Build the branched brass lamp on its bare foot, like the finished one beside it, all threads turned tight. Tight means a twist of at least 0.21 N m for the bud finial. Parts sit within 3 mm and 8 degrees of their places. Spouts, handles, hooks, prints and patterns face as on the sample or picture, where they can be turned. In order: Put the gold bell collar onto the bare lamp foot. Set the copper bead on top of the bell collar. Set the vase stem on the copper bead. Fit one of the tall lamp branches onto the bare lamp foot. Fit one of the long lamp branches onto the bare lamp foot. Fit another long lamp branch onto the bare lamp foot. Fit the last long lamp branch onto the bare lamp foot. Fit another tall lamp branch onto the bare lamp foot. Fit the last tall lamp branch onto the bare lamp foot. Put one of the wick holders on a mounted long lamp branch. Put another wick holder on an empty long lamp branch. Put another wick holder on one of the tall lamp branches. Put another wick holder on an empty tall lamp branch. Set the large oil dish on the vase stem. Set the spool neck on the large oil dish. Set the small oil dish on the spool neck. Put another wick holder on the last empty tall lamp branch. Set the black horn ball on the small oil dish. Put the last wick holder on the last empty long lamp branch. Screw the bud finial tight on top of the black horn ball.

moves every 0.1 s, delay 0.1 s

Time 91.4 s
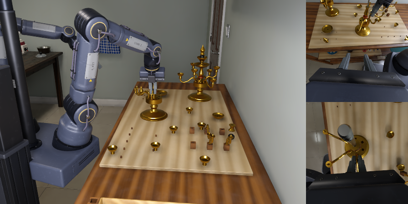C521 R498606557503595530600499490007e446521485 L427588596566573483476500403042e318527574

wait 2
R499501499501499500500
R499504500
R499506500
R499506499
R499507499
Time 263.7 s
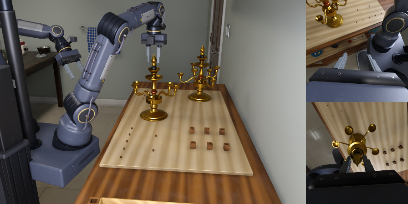C521 R498571566499600500596501471037e462525498 L408590568548582468444500417060e309523558

R499499499500445499500
R499499499500445499500
R499499499500444500500
R499499499500446500500
R499500499500445500500
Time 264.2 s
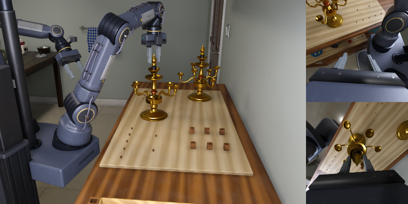C521 R498571566500600500575500566037e463526498 L408590568548582468444500417060e309523558

R499499499500445500500
R499499499500445500500e505502498
R499499499500445500500
R499500499500449500500
R499499499501467500500
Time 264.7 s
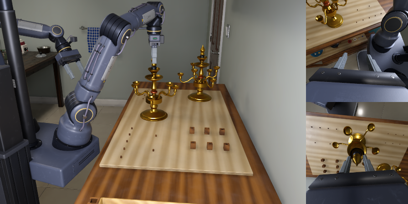C521 R498571566500600499482501598037e464526497 L408590568548582468444500417060e309523558

R499499499
R498499499500498499500
R499499500500500499463
R499499500
hold
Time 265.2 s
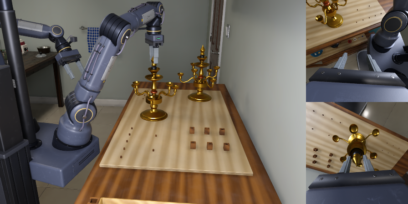C521 R498571566501600500463500593035e464526497 L408590568548582468444500417060e309523558

hold
R499499499500504500500
R499499499500523500500
R499499499500543500500
R499500499500553500500
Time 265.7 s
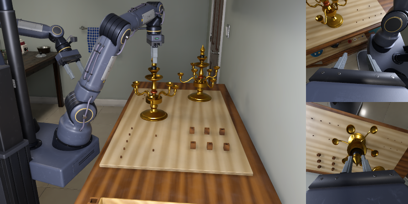C521 R498571566501600500485500599027e464526497 L408590568548582468444500417060e309523558

R498500499500556500500
R498499499500556500500
R498499499501554500500
R498499499501556500500
R499499499500555500500
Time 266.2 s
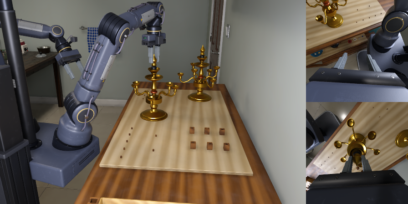C521 R498571566500600500577500564027e463526498 L408590568548582468444500417060e309523558

R499499499500555500500
R498499499500555500500
R498499500500556500500
R498499500500556500500
R499499499500556500500
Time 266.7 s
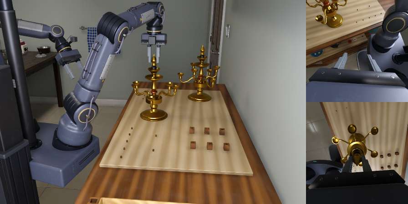C521 R498572566500600499594500467027e462525498 L408590568548582468444500417060e309523558

R499499499500555500500
R499500499500556500500
R499500499500554500500
R499499500500554500500e501501499
R499499500500555500500
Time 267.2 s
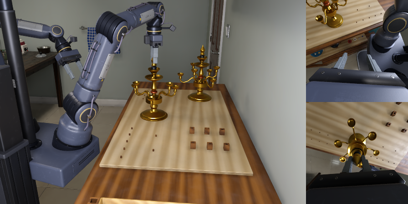C521 R498572566499600500520500402027e461525499 L408590568548582468444500417060e309523558

R499499499500555500500
R499499499500556500500
R499499499500555500500
R499499499500556500500
R499499499500555500500
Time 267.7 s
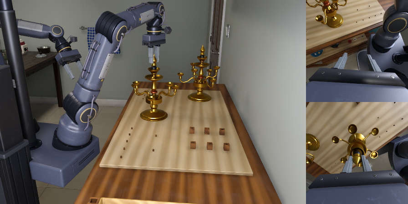C521 R498572566500600500426500432027e460525499 L408590568548582468444500417060e309523558

R499499499500554500500
R499499499500554500500
R499499499500551500500
R499499499500532500500
R499499499500512500500
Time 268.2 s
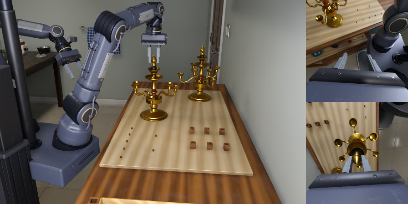C521 R498572566500600500403500524027e459524499 L408590568548582468444500417060e309523558

hold
hold
R499499499500499500510
hold
hold
hold
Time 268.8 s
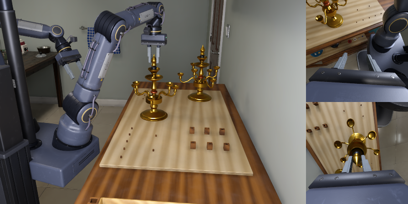C521 R498572566500600500403500526029e459524499 L408590568548582468444500417060e309523558

R499500499500497500500
R498500499500478500500
R498499499500456500500
R499499499500446500500
R500499499500445500500
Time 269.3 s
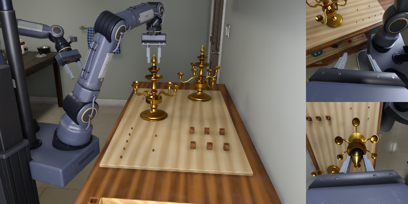C521 R498572566500600500400500494037e459524499 L408590568548582468444500417060e309523558

R499499500500444500500
R499499500500445500500e504502498
R499499499500445500500
R499500498500446500500
R499499499500445500500
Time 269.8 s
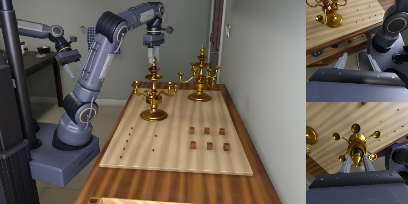C521 R498572566500600500454500411037e461525499 L408590568548582468444500417060e309523558

R499499499500445500500
R499499499500445500500
R499500499500444500500
R499499499500445500500
R499499499500446500500
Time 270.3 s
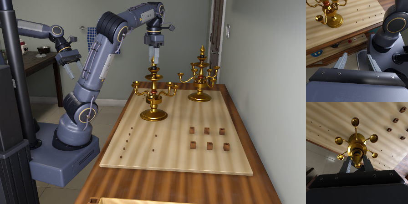C521 R498572566500600500553500415037e461525498 L408590568548582468444500417060e309523558

R499499499500445500500
R499499500500445500500
R499499500500444500500
R499500499500444500500e504502497
R499500499501444500500
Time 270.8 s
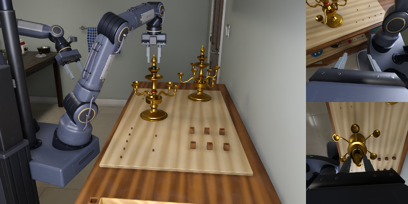C521 R498572566499600499600501500037e462525499 L408590568548582468444500417060e309523558

R499499499501444500500
R499498499500444499500
R499499499500445499500
R499499499500445500500
R499499499500445500500
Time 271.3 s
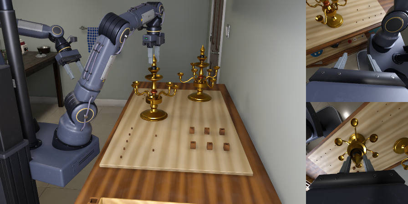C521 R498572566500600500550500586037e463526497 L408590568548582468444500417060e309523558

R499499499500445500500
R499500499500445500500
R499499499500446500500
R499499499500449500500e504503498
R499499499500467500500
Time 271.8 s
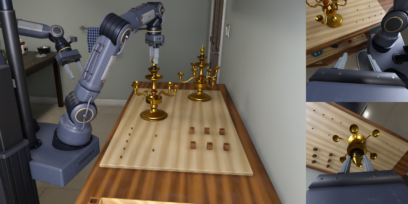C521 R498572566500600500453500588037e464526497 L408590568548582468444500417060e309523558

hold
hold
R499499500501500500463
hold
hold
